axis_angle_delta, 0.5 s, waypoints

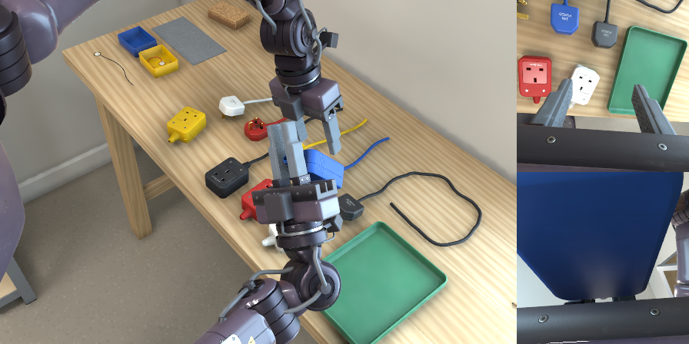R 451 238 355, -27 66 70, -77 29 -57, 14. L 504 378 214, 29 -6 -96, 77 -58 27, 63. Camera 484 -294 849, -8 68 -73, 99 12 0

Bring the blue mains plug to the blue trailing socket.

right position: 0.0 0.0 0.0; rotation: 0.23 -0.97 0.00 0.1; gripper: 0.0
left position: 0.1 6.0 -11.4; rotation: 1.00 0.02 0.01 24.8
